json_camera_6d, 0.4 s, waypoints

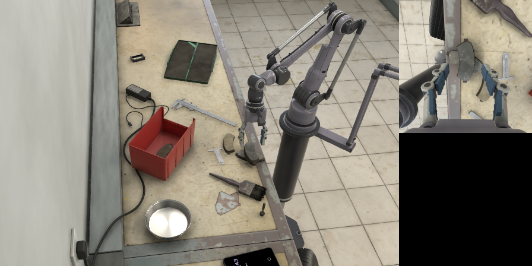R 197 31 1665, 0 87 49, -99 7 -14, 66. Camera 1247, 4 -72 -69
{"arm": {"position": [0.197, 0.031, 1.665], "rotation": [0.154, 0.488, -0.859, -0.988, 0.073, -0.136], "gripper": 0.066}}

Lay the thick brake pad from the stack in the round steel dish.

{"arm": {"position": [0.196, 0.057, 1.684], "rotation": [0.154, 0.488, -0.859, -0.988, 0.073, -0.135], "gripper": 0.066}}
